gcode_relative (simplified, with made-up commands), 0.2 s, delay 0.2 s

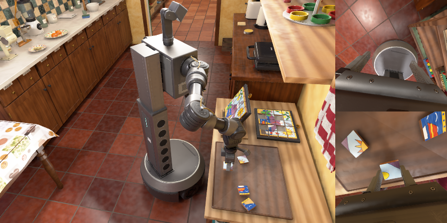R 8 -595 778, 0 0 -100, -71 -70 0, 49. L 294 117 643, 0 0 -100, 0 -100 0, 110. Base. Camera -652 -1136 1826, 39 68 -63, 83 -55 -7

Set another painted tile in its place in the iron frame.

T1 G91 G1 X52.5 Y-2.1 Z1.3 A-0.2 B-0.2 C-7.5 S39.3
